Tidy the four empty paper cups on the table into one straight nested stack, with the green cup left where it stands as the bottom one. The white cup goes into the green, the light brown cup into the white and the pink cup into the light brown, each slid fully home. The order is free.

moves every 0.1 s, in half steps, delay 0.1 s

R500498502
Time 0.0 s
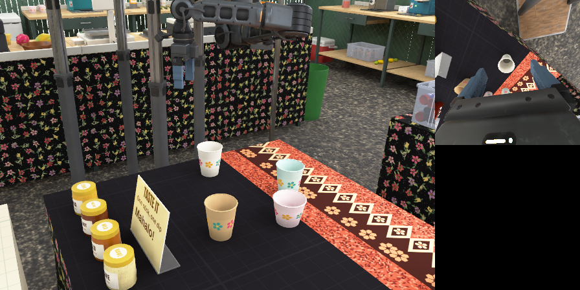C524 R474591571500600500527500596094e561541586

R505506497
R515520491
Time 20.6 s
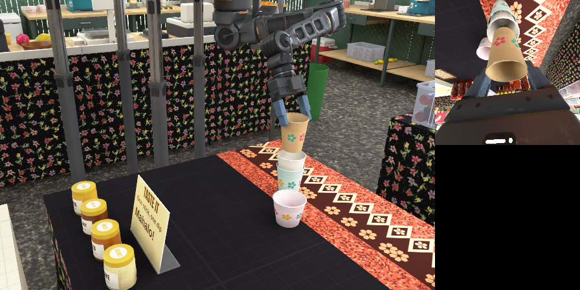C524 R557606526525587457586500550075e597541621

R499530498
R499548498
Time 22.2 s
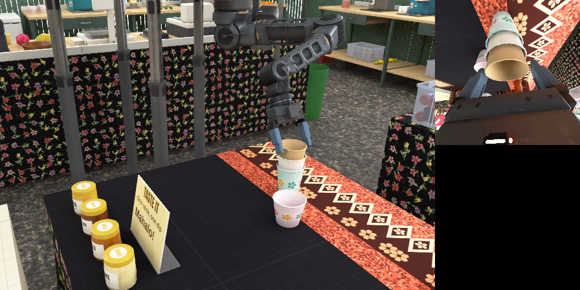C524 R557627525525586456587500550094e598553618

hold
hold
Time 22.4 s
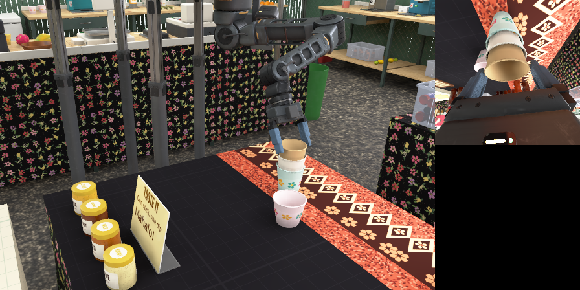C524 R557627525525586456587500550094e598553618

R498480501
R498458501
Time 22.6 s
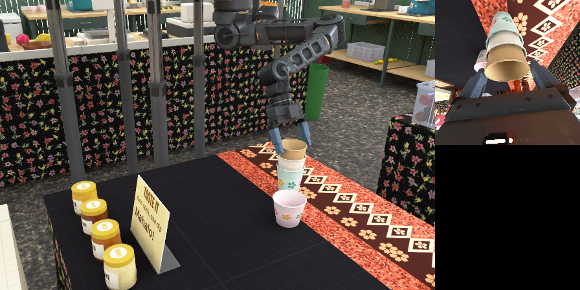C524 R557627525525586456587500550094e598553618

R499434498502500500500
R496420491
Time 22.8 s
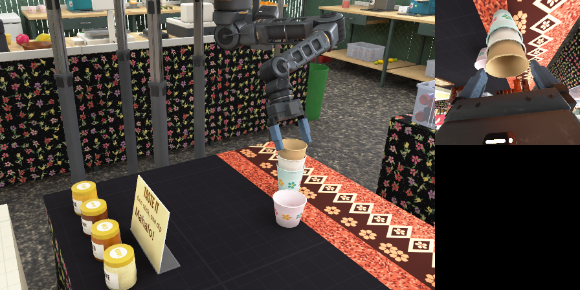C524 R557624525525586456587500550094e598551618

R491420469503496503500
R488438443503494503500
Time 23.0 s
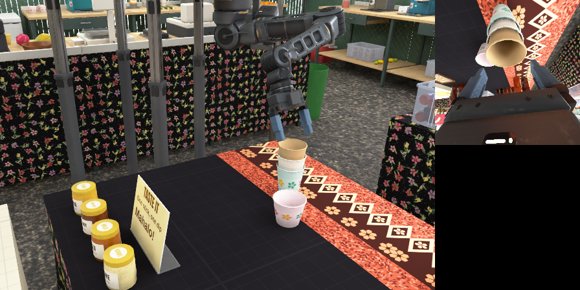C524 R557615524525587457586500550094e597546618

R484476424503494503500
R482512415505494503500
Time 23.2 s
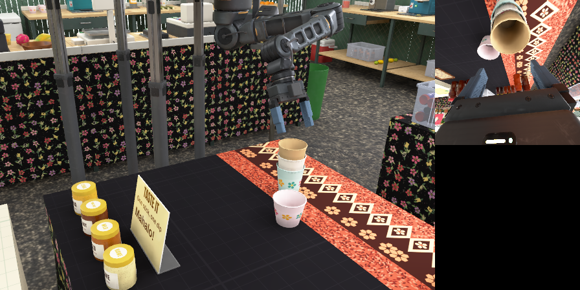C524 R556608518525588459585500552094e593543614

R484540417505494503500
R486554426503494503500
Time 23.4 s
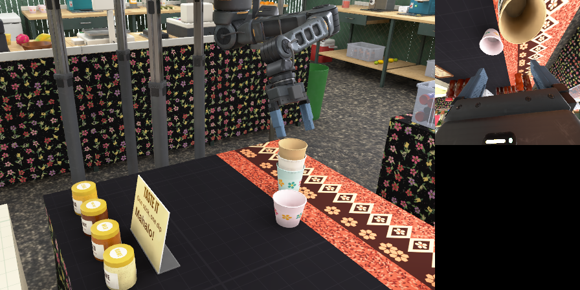C524 R555609509524589462584500554094e587545606

R490568435503492503500
R492574444505492503500
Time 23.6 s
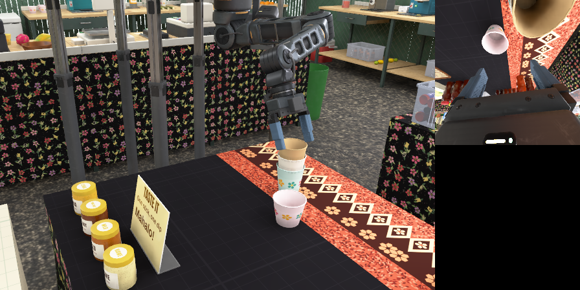C524 R553616500524590465583500556094e582550599

R492580457505494503500
R493576469503494503500
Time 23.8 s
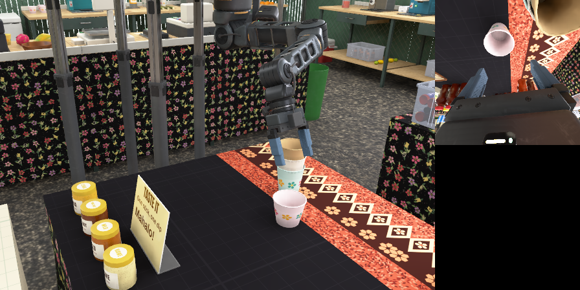C524 R553624494523592468581500559094e576556593

R496562483503494503500
R496546493503494503500
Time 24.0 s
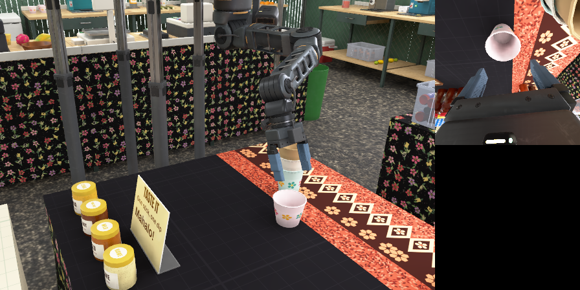C524 R552633490523593470580500561094e571562590

R498528500501494502500
R500518502501496502500
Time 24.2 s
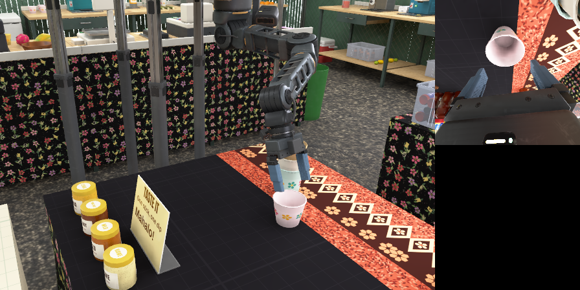C524 R551638489522593472578500562094e569565588

R500506502
hold
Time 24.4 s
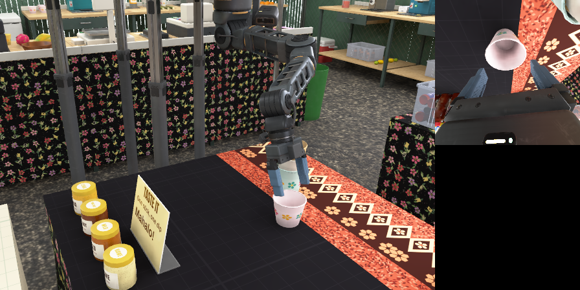C524 R552641489522594473577500564094e568567587

hold
hold
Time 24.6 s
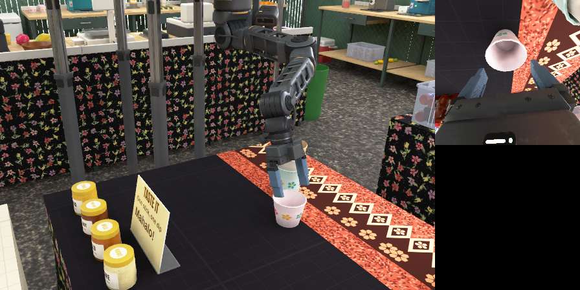C524 R551641489522594473577500564094e568567587

hold
hold
R500494502
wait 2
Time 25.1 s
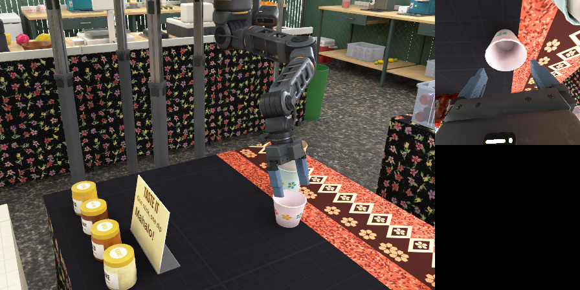C524 R552641489522594473577500564094e568567587

R500496502
hold
R500498502
R499510504
R499524504
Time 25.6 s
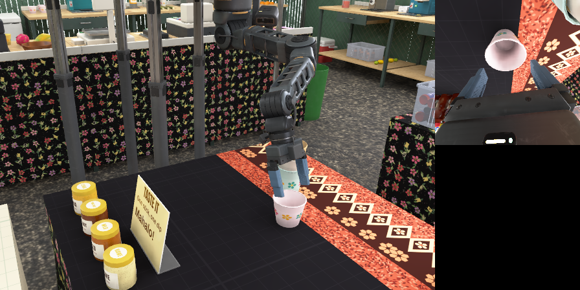C524 R552641489522594473577500564094e568567587

R500532502
R498534501
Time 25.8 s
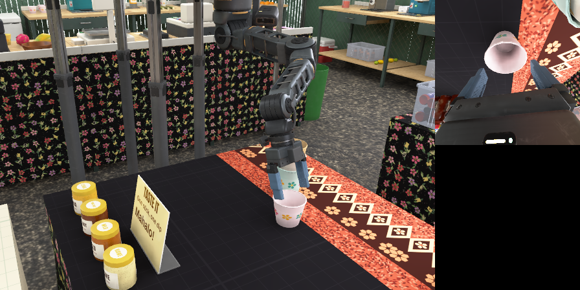C524 R552643489522594473577500564094e568569587

R498528501
R498518501500500500487
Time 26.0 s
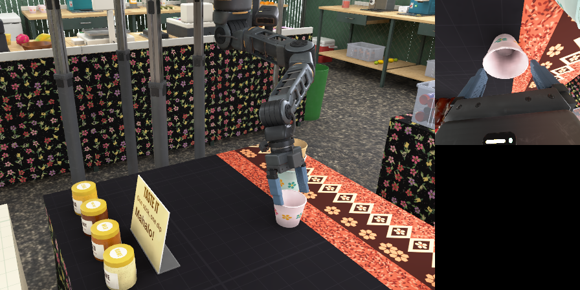C524 R552647489522594473577500564094e568571587

R500508502
R500502502
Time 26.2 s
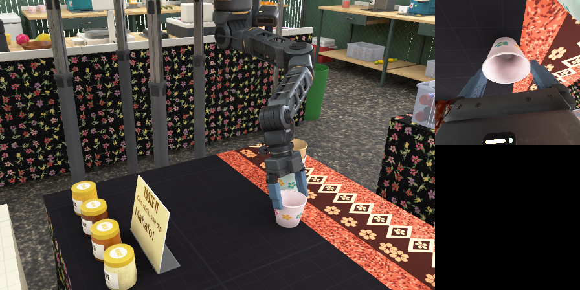C524 R552651489522594473577500564094e567572587

hold
hold
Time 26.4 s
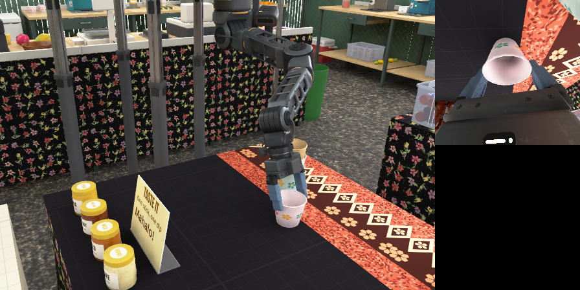C524 R551652489522594473577500564089e567573587

hold
R500498502
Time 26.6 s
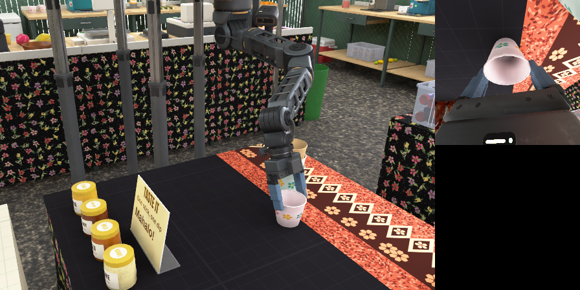C524 R552652489522594473577500564085e567573587

hold
hold
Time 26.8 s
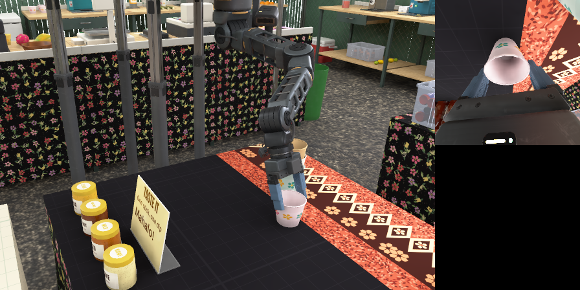C524 R552652489522594473577500564083e567573587

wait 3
R500480502500498500500
R500458502e506488501
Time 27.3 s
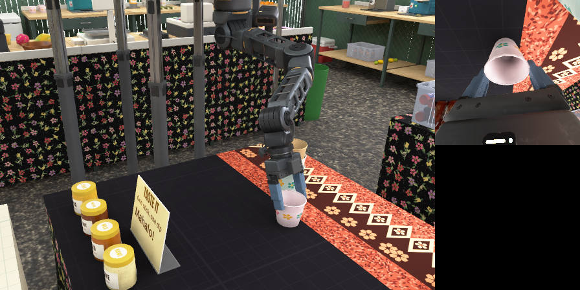C524 R552652489522594473577500564082e567573587

R499430506500498500500
R498414510500498500500
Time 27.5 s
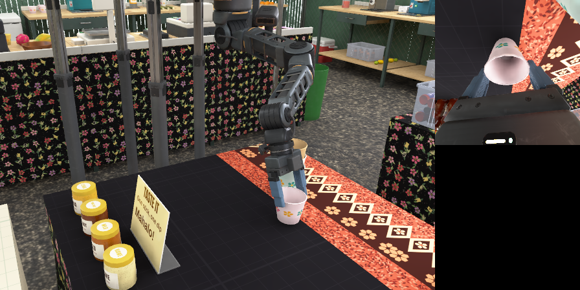C524 R552648489522594474576500565082e567571587

R500402515500496500500
R502400523500496500500
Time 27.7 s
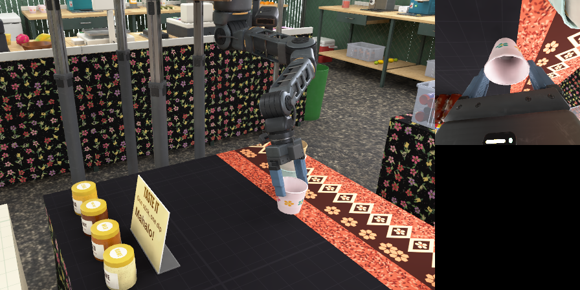C524 R552639490522594474576500565082e569566588

R502402532500496500500
R504404540500494500500
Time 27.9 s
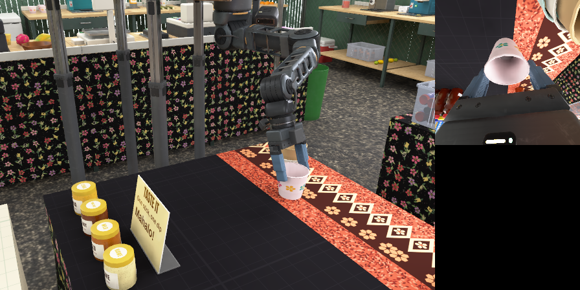C524 R552628492523594474575500566082e572560590

R506412551502494500500
R508418560502496500500
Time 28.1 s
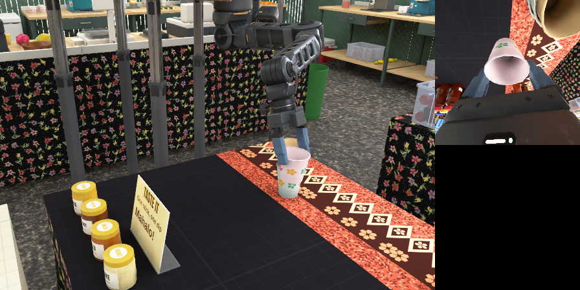C524 R553618496523594474573500568082e575554593

R509430570500496500500
R512440582500494500500
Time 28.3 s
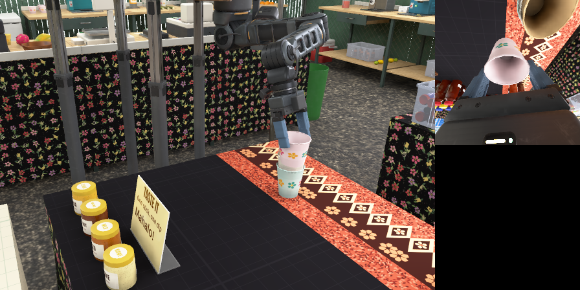C524 R554609502524594475572500569082e579548597

R513462586502494500500
R512482583502494500500
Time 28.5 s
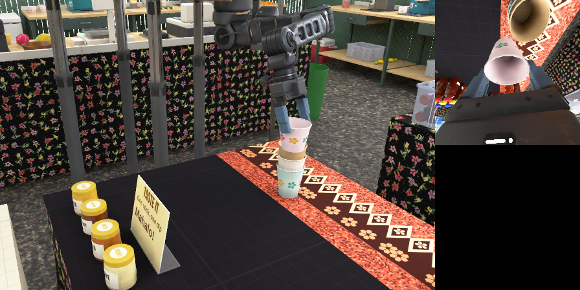C524 R555603511524594475571500571082e584542604

R510500566e537498542
R507510547500496500500
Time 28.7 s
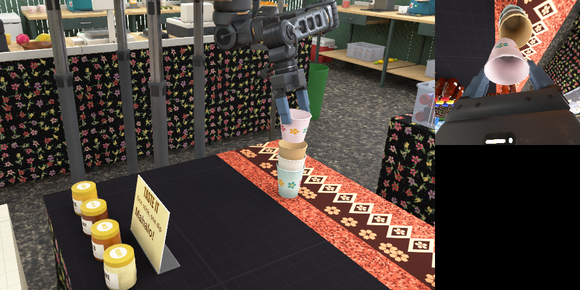C524 R556601520525594476569500572082e589540610

R503516528502496500500
R501514513502496500500
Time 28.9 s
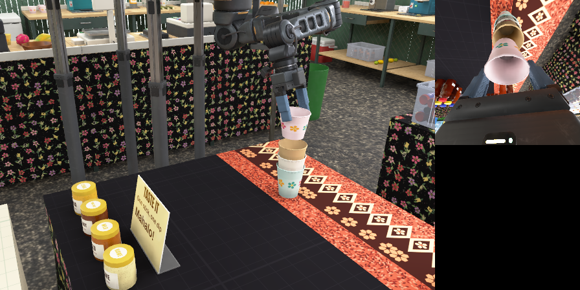C524 R557602525525594476568501573082e592540613

R499508504
hold
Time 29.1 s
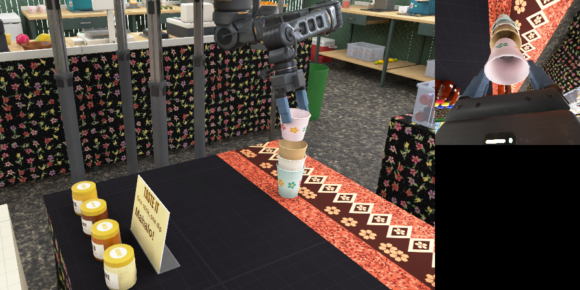C524 R558604526525594477567500574082e592541614

hold
R498496501
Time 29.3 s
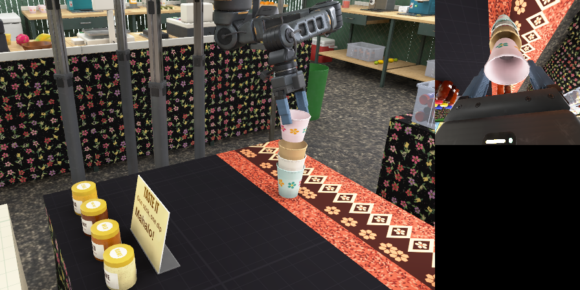C524 R558604526525594477567500574082e592541614

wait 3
R498498501
hold
hold
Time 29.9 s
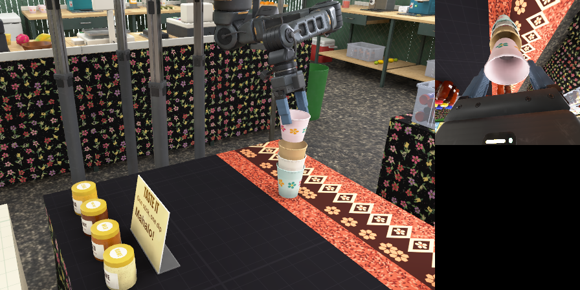C524 R557604526525594477567500574082e592541614

hold
R500512502
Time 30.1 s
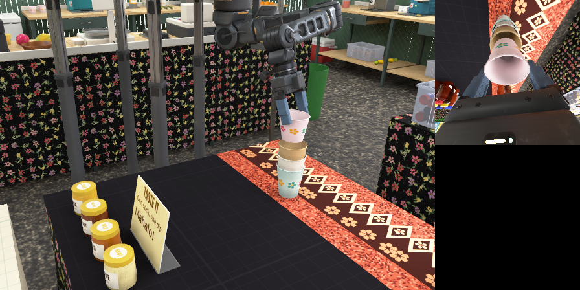C524 R557604526525594477567500574082e592541614

R501530502
R502542500
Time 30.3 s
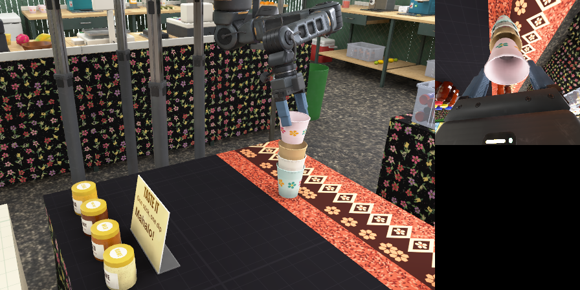C524 R557607526525594477567500574082e592542614

R500544500
R498538501
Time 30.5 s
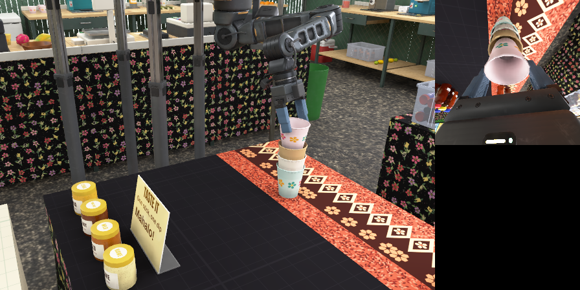C524 R558612526525594477567500574082e593544613

R500526502
R500518502
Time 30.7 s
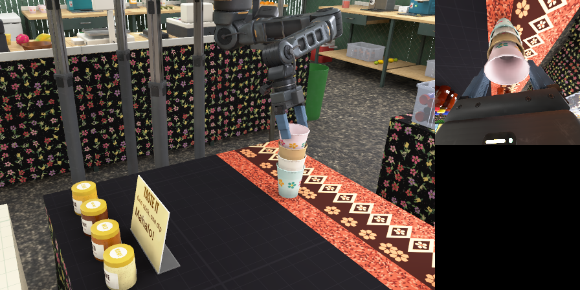C524 R558616526525594477567500574082e593547613

R498510501500500500512
R498504501
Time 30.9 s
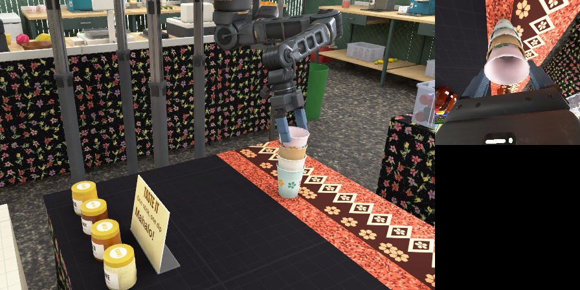C524 R558618526525594477567500574082e593548613

hold
hold
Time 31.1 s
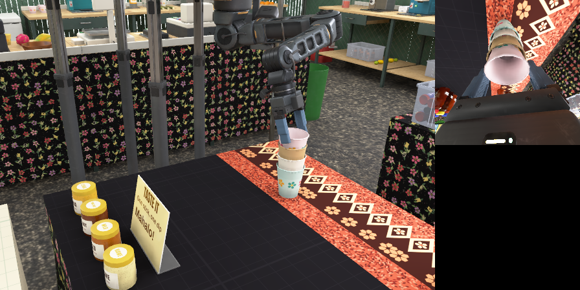C524 R558619526525594477567500574082e593549612

hold
hold
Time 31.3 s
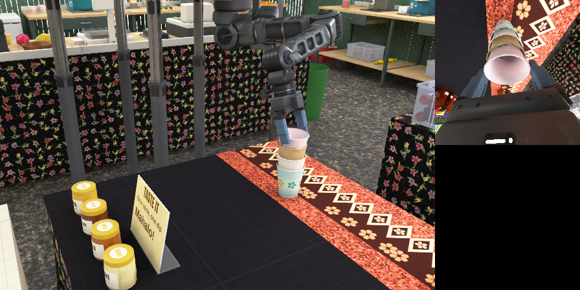C524 R558619526525594477567500574093e593549612

hold
hold
R500474502
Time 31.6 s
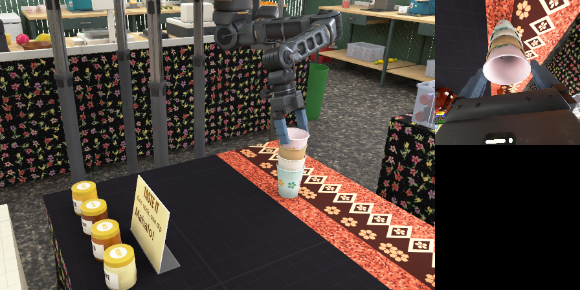C524 R558619526525594477567500574094e593549612

R498450501
R498426501
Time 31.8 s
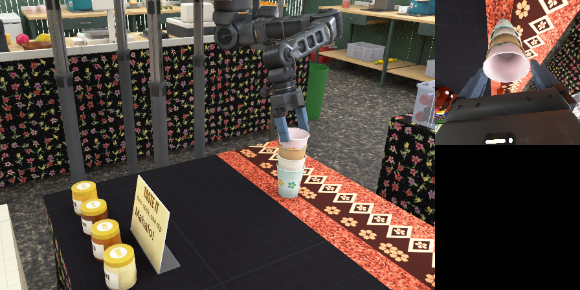C524 R558617526525594477567500574094e593548613

R497414503
R497422503
